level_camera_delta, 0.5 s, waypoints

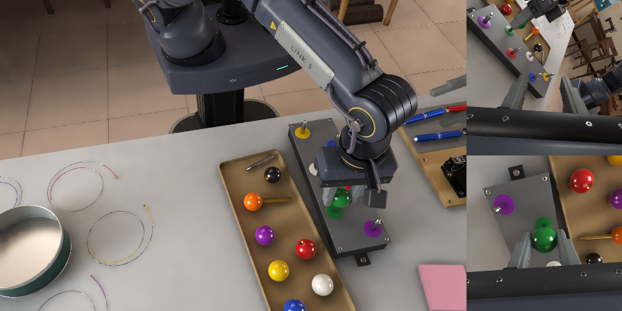R 185 580 346, -1 100 1, -100 0 -8, 34. L 358 478 464, -90 42 -11, -40 -72 57, 45. Camera 664, 0 80 60, 100 0 0

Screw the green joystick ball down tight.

R501500500498628501467 L500500500
